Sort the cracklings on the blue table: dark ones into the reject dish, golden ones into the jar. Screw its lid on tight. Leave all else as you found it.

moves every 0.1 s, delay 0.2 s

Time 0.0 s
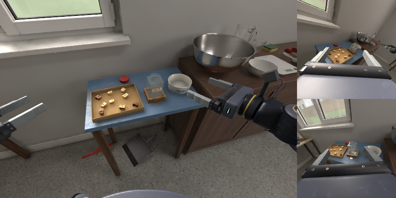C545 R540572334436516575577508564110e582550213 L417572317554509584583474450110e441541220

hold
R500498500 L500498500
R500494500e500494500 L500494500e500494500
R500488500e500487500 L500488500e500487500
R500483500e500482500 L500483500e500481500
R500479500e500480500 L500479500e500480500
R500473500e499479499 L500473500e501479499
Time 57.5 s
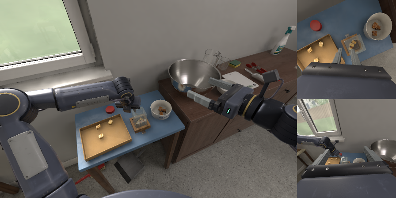C545 R540573334436516575577508564110e582550213 L472642364502594533600499497028e405569305

L465518482499482500500
L465519482499482500500
L465520482499482500500
L466521483499482500500e490500489
L468522483499482500500
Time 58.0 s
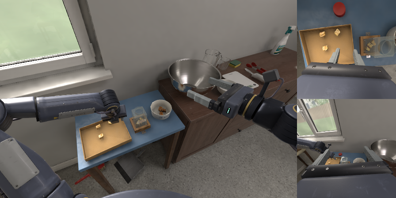C545 R540572334436516575577508564110e582550213 L453651355491595530595499531043e399564295

L471521485499484500500
L475519488499486500500
L480516491499489500500
L484514492499492500500
L489511495500495500500
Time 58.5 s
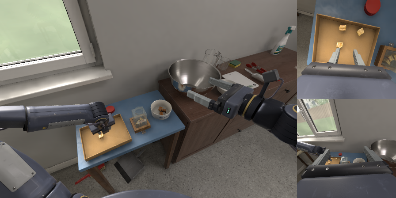C545 R540572334436516575577508564110e582550213 L437663348483595524581499558043e395566292

L493509498
L497505499
hold
hold
hold
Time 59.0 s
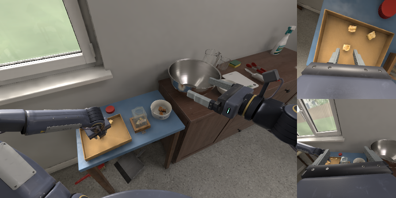C545 R540572334436516575577508564110e582550213 L432668346482596523577500563043e394567292

L499507501
L497514503
L497515503e495514509
L497512502
L498509501
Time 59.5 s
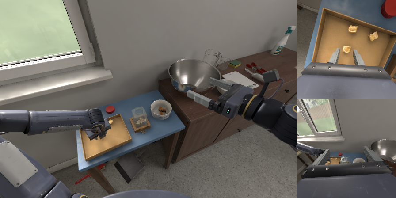C545 R540572334436516575577508564110e582550213 L431673347482596523578500563043e392571295

L499506501
L500503500
hold
hold
L500499499500500500474
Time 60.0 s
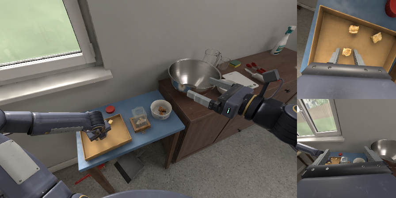C545 R540572334436516575577508564110e582550213 L431676348482596523578500563043e392573296

hold
hold
hold
hold
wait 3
L500498499
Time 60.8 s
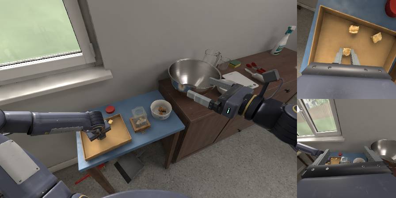C545 R540572334436516575577508564110e582550213 L431676348482596523578500563023e392573296

L500491499500500500490
L500483499
L501480499
L501482500
L500489500
hold
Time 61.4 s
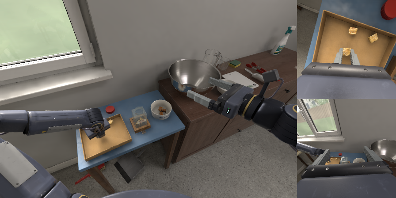C545 R540572334436516575577508564110e582550213 L431669348482596523578500563023e393568292

hold
hold
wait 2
L509489503500504500500
L519478507501508500500
L529471512501512501500e508495504
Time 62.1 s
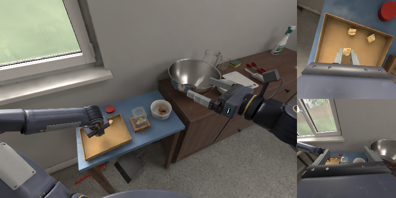C545 R540572334436516575577508564110e582550213 L431668348482596523578500563023e394567292

L536471515501516501500
L540472516501518500500
L541473517501518500500
L541475517501518500500
L543477518501518500500
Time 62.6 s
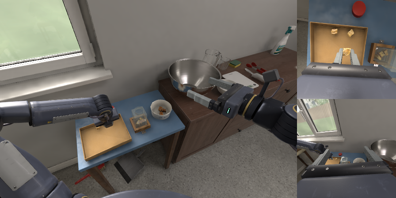C545 R540572334436516575577508564110e582550213 L449652356488595529592500539023e400565297

L544478518502517500500e515508523
L544480518502517500500
L540485516501516500500
L535491513501514500500
L530497511501509500500
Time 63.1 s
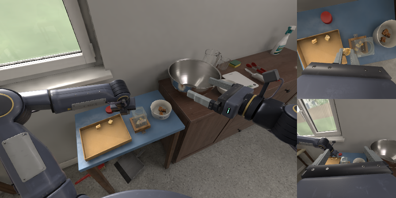C545 R540573334436516575577508564110e582550213 L473641366498594533600500507023e409569309

L523503509501504500500
L513507505
L506508502501500500511
L500505500
L500502499500500499500
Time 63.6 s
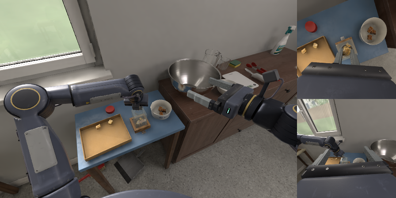C545 R540573334436516575577508564110e582550213 L485642371501594534600500496023e416572315

hold
hold
hold
hold
hold
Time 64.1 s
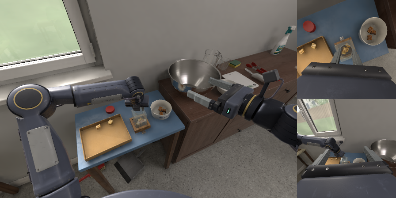C545 R540572334436516575577508564110e582550213 L485643371502594534600500496034e416573316

L486495495500498500500
L471491492500495500500e481492483
L458494488500489500500e476490477
L451501487500484500509e476489474
L448506487499482500500e477490473
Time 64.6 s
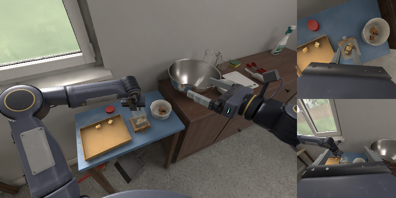C545 R540572334436516575577508564110e582550213 L477641369500594534600500501034e409570309

L447510487499482500500
L448515488499482500500
L448518489500482500500
L452521491500482500500
L453525493499482500500e487505491
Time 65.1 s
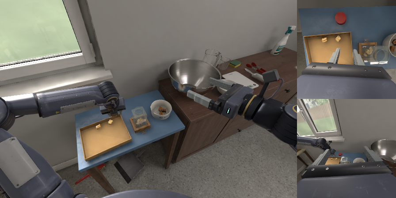C545 R540573334436516575577508564110e582550213 L446647362488594531593499537043e399565295

L460528496499483501500e488511499
L468530499500485501500
L479526501500489500500
L486522502500491500500
L492517502
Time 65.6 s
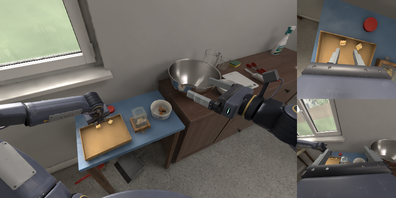C545 R540573334436516575577508564110e582550213 L428661361480595526579500561043e393570294

L496511501
L498505500
hold
hold
hold
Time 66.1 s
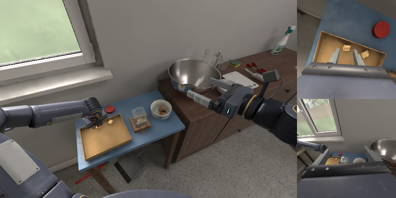C545 R540573334436516575577508564110e582550213 L424668362479595524575500566043e392573297

hold
L499507501
L497514503
L497515503
L498512502
L498509502
L499506501
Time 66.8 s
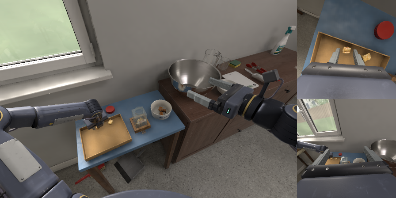C545 R540573334436516575577508564110e582550213 L423674363479595524575500566043e392577300

L500503500
hold
hold
L499499499500500500475
hold
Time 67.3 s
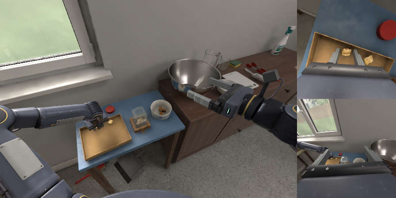C545 R540573334436516575577508564110e582550213 L423676364479595524575500566043e392578301

hold
hold
hold
hold
L501497499
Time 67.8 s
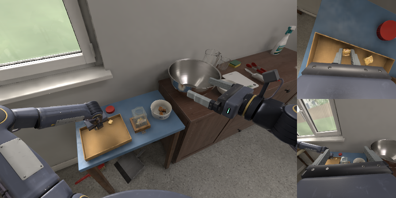C545 R540573334436516575577508564110e582550213 L422676364479595524575500566025e392578301

L501490499
L500483499500500500490
L500480499e500492492
L500482500
L500488500
hold
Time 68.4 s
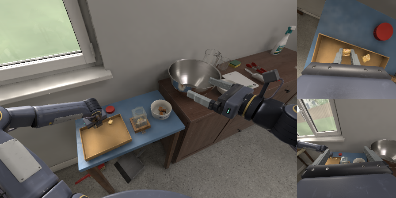C545 R540572334436516575577508564110e582550213 L423669364479595524575500566025e392574297

hold
hold
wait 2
L506487500500503500500
L513475501501507500500
L523469502501512500500
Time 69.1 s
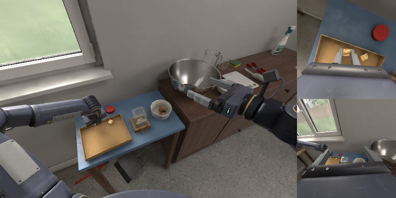C545 R540572334436516575577508564110e582550213 L424666364479595524577500564024e393573296

L532469503500516500500
L538472504500518500500
L541474504500518500500e508497507
L541477504500518500500e508500510
L544478504500518500500e511501513
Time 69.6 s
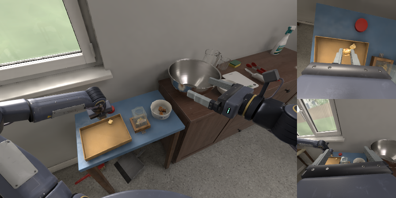C545 R540572334436516575577508564110e582550213 L438652366486594530590500543024e397567296

L545480505501518500500
L545482505501518500500
L546485504501518500500
L545488504500517500500
L542492503500516499500
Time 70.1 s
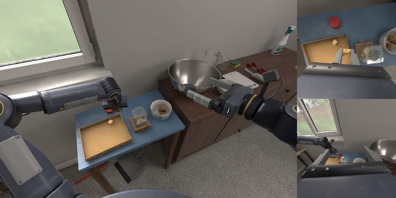C545 R540572334436516575577508564110e582550213 L463641369496594533599500510024e405568305

L538496503501514499500e515510519
L530502502501508500500
L522508501
L513510500
L506509500500500499511
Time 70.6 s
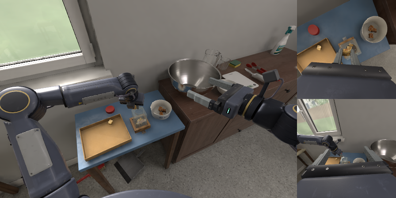C545 R540573334436516575577508564110e582550213 L484640371504594533599500487024e413572314

hold
hold
hold
hold
hold
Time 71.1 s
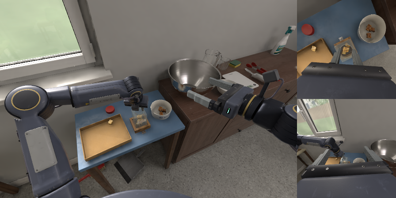C545 R540573334436516575577508564110e582550213 L485643371505594533599500487035e414574315

L489495495500497500500
L478492491500493500500
L470494490500488500500
L468499492500484500507
L467505494500482500500e489494487
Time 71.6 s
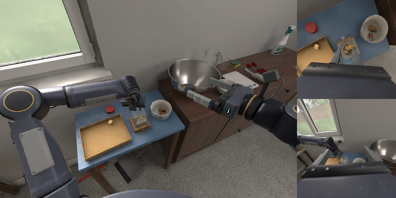C545 R540572334436516575577508564110e582550213 L479641369502594534600499495035e410570310

L467510496500481500500e490498491
L468515498500481501500
L470518500500481501500
L473520501500481500500
L475522501500482500500
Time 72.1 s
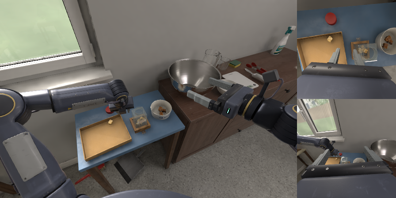C545 R540573334436516575577508564110e582550213 L461646367490594532596500529042e405568305

L475524502500481500500
L477524502500482500500
L480523503500483500500
L484520503500485500500e498513509
L487516502500488500500
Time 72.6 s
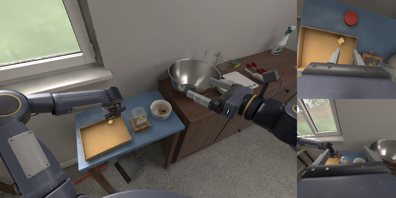C545 R540573334436516575577508564110e582550213 L448659368480594527580500560042e404573308

L489514502500490500500
L492511502
L494508501500498501500
L497504500
L499501499
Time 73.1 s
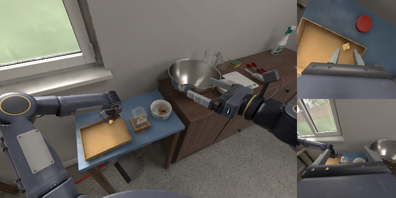C545 R540573334436516575577508564110e582550213 L442668370476594523568500573042e404577311

hold
hold
L499498499500505500500
L498497498500510500500
L497497497500513500500
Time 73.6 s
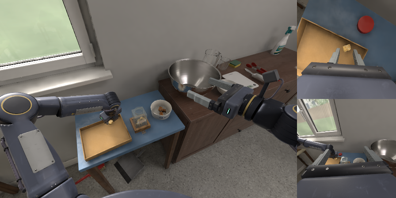C545 R540573334436516575577508564110e582550213 L441668370475594523568500573042e403577311

L498497497500515499500
L499496497500517499500
L499496497500517500500
L498496497500518500500
L498497497500518500500e488501489
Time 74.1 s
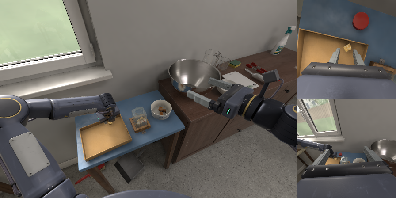C545 R540573334436516575577508564110e582550213 L440667369483594528586500552042e399575305

L498498497500517500500
L499498497501517500500
L499500498500517500500
L499502499500517500500
L500503500500515499500
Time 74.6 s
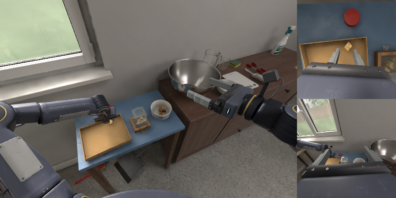C545 R540573334436516575577508564110e582550213 L439666368493594533598500521042e393575300

L501503499500512499500
L501502500500510500500
L501502500500508500500
L501501500500506500500
L500501500500503500500
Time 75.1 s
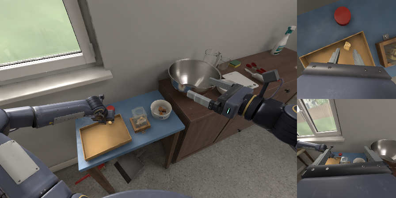C545 R540573334436516575577508564110e582550213 L440668368502594533600500495042e390578298

L500501499500501500500
L500500499
hold
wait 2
L500507502
L500514504
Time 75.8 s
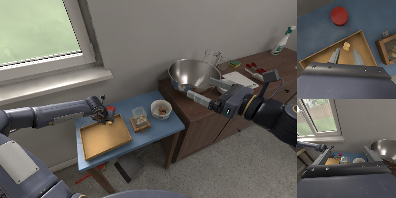C545 R540573334436516575577508564110e582550213 L440668369503594533600500492042e390578298

L501515505
L501512504e498512507
L501509503
L500506502
L500502500
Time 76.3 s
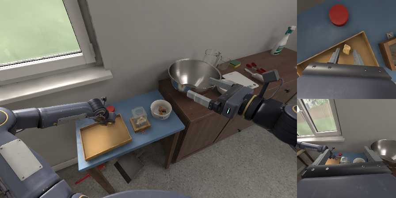C545 R540573334436516575577508564110e582550213 L440675371503595533600500492042e389584302

hold
hold
L500500500501500500470
hold
hold
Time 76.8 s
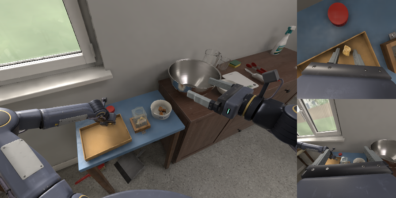C545 R540573334436516575577508564110e582550213 L440676371503594533600500492042e390585303

hold
hold
hold
L500497499
L500490499
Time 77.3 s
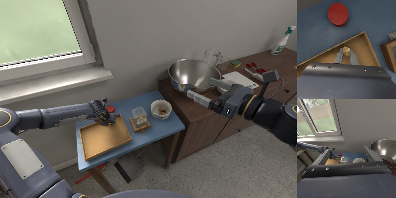C545 R540573334436516575577508564110e582550213 L440677371503594533600500492019e389585303

L501483499
L501480499500500500490
L500481499
L500488499
hold
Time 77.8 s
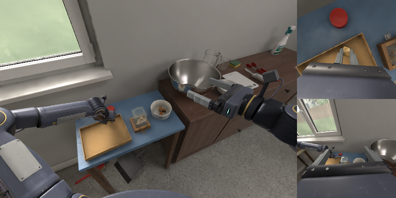C545 R540573334436516575577508564110e582550213 L440670371503594533600500492019e390580300

hold
hold
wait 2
L505485499500501500500
L512471499500502500500
L523463499500503500500
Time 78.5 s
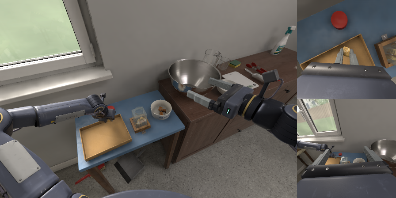C545 R540573334436516575577508564110e582550213 L440668371503594533600500492019e391578299

L533463499500504500500e513488504
L539464498500504500500e516490508
L543467498500504500500e520491512
L545472498500504500500e522493515
L547475498500504500500
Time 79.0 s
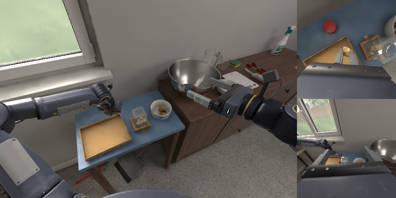C545 R540573334436516575577508564110e582550213 L456648371505594533599500486019e398571302

L545482498501503500500
L541489498501503500500
L533499498
L525506499500501499500
L514509499500501499500
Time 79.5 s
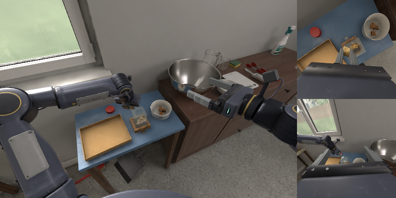C545 R540573334436516575577508564110e582550213 L480639370507594533598500479019e411570311

L505509499500501500511
L501506498
hold
hold
hold
